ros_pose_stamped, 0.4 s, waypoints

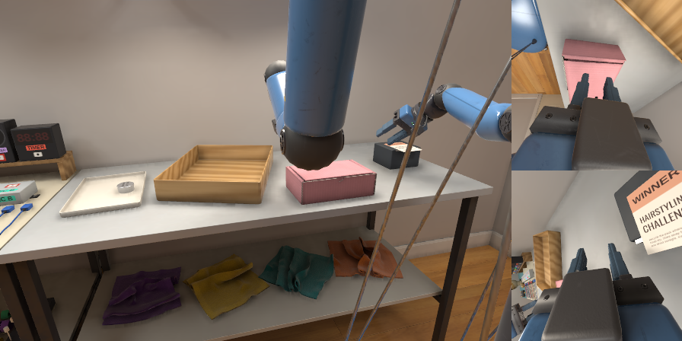R 606 -266 870, 68 36 -64, -14 -79 -59, 42. L 506 94 878, 17 -28 -94, 98 -1 18, 30. Base. Camera -271 395 1121, 92 -21 -34, -23 -97 -3
right_pose: {position: {x: 0.6063, y: -0.2663, z: 0.8699}, orientation: {x: -0.888, y: 0.177, z: -0.328, w: 0.268}}
right_gripper: {position: 0.0423}
left_pose: {position: {x: 0.5065, y: 0.0941, z: 0.8782}, orientation: {x: 0.709, y: 0.686, z: -0.038, w: 0.162}}
left_gripper: {position: 0.0298}
base: {forward: 0.0000, left: 0.0000, turn_left: 0.000}

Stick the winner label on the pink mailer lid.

right_pose: {position: {x: 0.5666, y: -0.3286, z: 0.8639}, orientation: {x: -0.756, y: 0.449, z: -0.352, w: 0.321}}
left_pose: {position: {x: 0.5065, y: 0.0941, z: 0.8780}, orientation: {x: 0.709, y: 0.686, z: -0.038, w: 0.162}}
base: {forward: 0.0001, left: 0.0001, turn_left: 0.000}
